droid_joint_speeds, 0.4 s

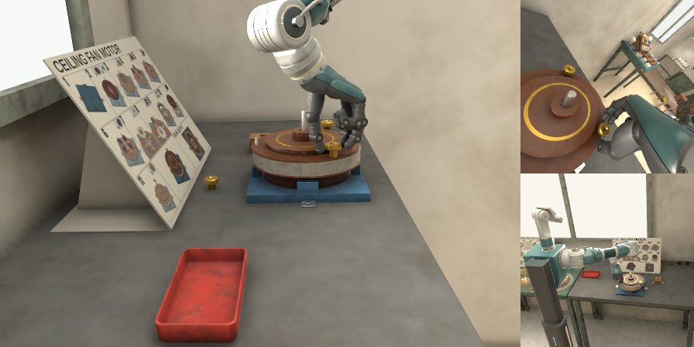R joints 83 58 -112 100 -89 99 15, 383 -324 99, 0 0 -100, -88 -47 0, 34, tips 15 22 125, 24 71 125, 6 72 125, -10 40 66, -21 39 59. Torso joints 772. Base. Camera 457 462 332, 6 -94 -34, -100 -5 -4

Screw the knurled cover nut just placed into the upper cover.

[0.00, 0.00, 0.00, 0.01, 0.00, 0.00, 0.01, 0.74, 0.000, 0.013, 0.000, 0.000, -0.012, 0.000, 0.000, -0.012, 0.000, 0.000, 0.000, 0.000, 0.000, 0.000, 0.000, 0.000, 0.000, 0.000, 0.000]
